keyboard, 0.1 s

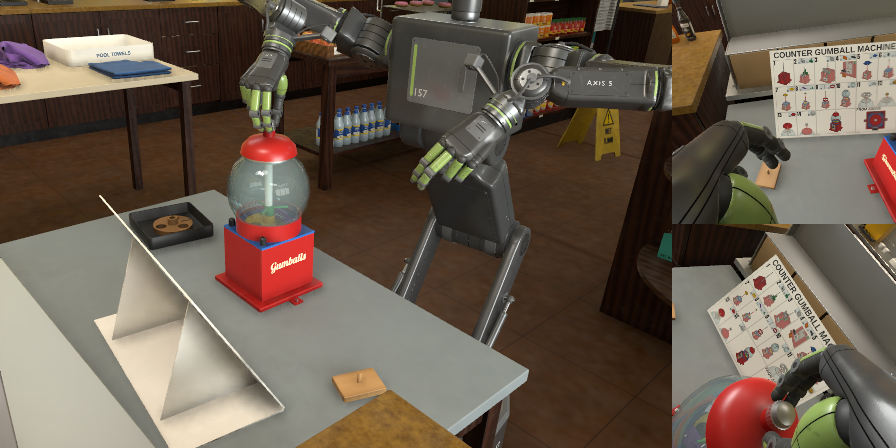R -116 349 1199, 2 100 0, -39 1 -92, 27, tips 14 25 124, 24 67 125, 7 68 125, -10 42 60, -22 40 54. L 191 380 1034, -40 86 31, 60 -1 80, 70, tips 15 -5 125, 24 -89 125, 6 -89 125, -10 -41 66, -21 -39 60. Base. Camera 722, 2 43 90, 100 -5 0

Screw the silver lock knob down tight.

R> q8 x1 L> x1
